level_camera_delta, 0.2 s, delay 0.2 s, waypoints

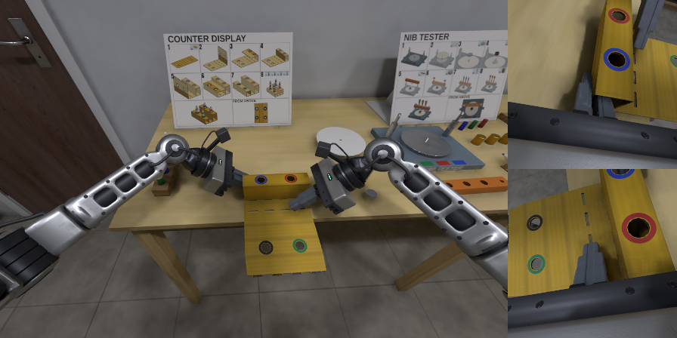R 98 405 290, -70 71 -4, -6 0 100, 0. L -4 403 353, 82 57 5, 6 1 -100, 4. Base. Head 0 45. Camera 1207, 0 70 71, 100 0 0

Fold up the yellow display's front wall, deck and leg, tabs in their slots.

R500506500500500500500 L477491499499500500508
